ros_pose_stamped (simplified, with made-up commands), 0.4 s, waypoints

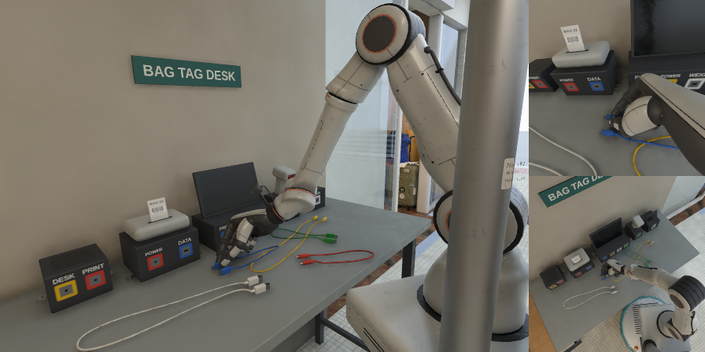R 460 412 869, -23 61 -76, 95 30 -5, 0, tips 22 56 176, 23 79 178, 9 62 92, -14 58 81, -31 58 73. Base. Camera -303 465 1268, 95 -23 -20, -25 -97 -5
pose: {position: {x: 0.4602, y: 0.4122, z: 0.8691}, orientation: {x: -0.561, y: -0.750, z: -0.189, w: 0.293}}
gripper: {position: 0.0000}
thumb: {thumb_x: 0.0219, thumb_y: 0.0562, thumb_z: 0.1757}
index: {index_x: 0.0235, index_y: 0.0788, index_z: 0.1779}
middle: {middle_x: 0.0089, middle_y: 0.0618, middle_z: 0.0915}
ring: {ring_x: -0.0142, ring_y: 0.0580, ring_z: 0.0809}
little: {little_x: -0.0307, little_y: 0.0584, little_z: 0.0734}
base: {forward: 0.0000, left: 0.0000, turn_left: 0.000}

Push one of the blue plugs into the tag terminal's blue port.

pose: {position: {x: 0.4592, y: 0.4131, z: 0.8731}, orientation: {x: -0.561, y: -0.750, z: -0.188, w: 0.294}}
thumb: {thumb_x: 0.0279, thumb_y: 0.0992, thumb_z: 0.1537}
index: {index_x: 0.0320, index_y: 0.0336, index_z: 0.1528}
middle: {middle_x: 0.0089, middle_y: 0.0640, middle_z: 0.0892}
ring: {ring_x: -0.0143, ring_y: 0.0613, ring_z: 0.0794}
little: {little_x: -0.0307, little_y: 0.0595, little_z: 0.0723}
base: {forward: -0.0003, left: 0.0001, turn_left: 0.000}
